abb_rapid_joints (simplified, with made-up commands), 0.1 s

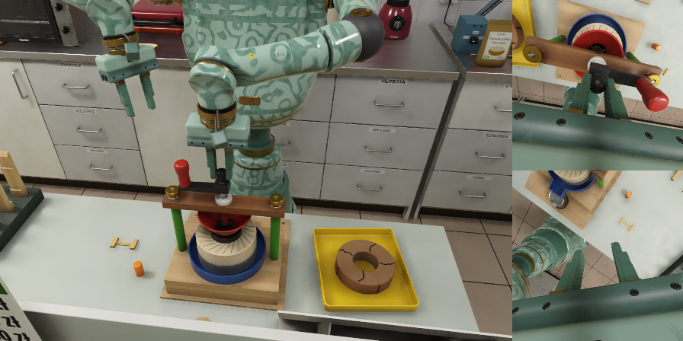R joints 119 56 -115 127 120 -82 42, 380 -207 369, 12 14 -98, 76 -65 0, 40. L joints 90 5 -93 68 122 -104 97, 502 -8 304, 0 0 -100, 0 -100 0, 20. Torso joints 466. Base. Camera 1104 135 790, -78 -10 -62, -12 99 0
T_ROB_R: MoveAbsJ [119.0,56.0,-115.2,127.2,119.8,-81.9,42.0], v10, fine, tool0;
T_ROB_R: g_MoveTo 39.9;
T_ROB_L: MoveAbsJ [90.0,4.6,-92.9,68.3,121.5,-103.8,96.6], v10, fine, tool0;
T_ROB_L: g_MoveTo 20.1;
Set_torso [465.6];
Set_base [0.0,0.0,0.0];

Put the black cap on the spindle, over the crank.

T_ROB_L: MoveAbsJ [89.2,4.5,-93.1,67.9,120.6,-103.2,96.2], v40, fine, tool0;
T_ROB_L: g_MoveTo 0.3;
Set_base [0.1,0.0,0.0];
